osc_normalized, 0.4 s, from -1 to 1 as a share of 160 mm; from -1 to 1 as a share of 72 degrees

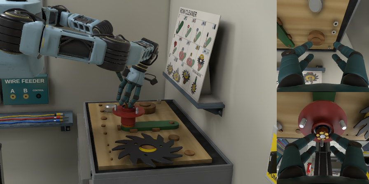R 421 36 133, -38 -3 -92, 7 -100 0, 37, tips 18 -27 131, 19 27 131, -19 26 131, -19 -26 131. L 452 270 176, 43 0 -91, -1 100 0, 49, tips 18 33 131, 19 -33 131, -19 -33 131, -19 33 131. Base. Camera 217 -1198 563, 19 93 -30, 98 -19 4

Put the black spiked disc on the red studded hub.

[0.097, -0.302, 0.225, 0.015, -0.065, 0.277, 0.59, -0.003, 0.023, 0.001, 0.000, -0.041, -0.010, 0.000, -0.038, -0.004, 0.000, 0.043, -0.007, -0.070, -0.498, -0.044, -0.026, 0.098, 0.412, 0.41, 0.000, 0.002, 0.001, 0.000, 0.000, 0.001, 0.000, 0.026, 0.000, 0.000, -0.026, 0.000, 0.000, 0.000, 0.000]
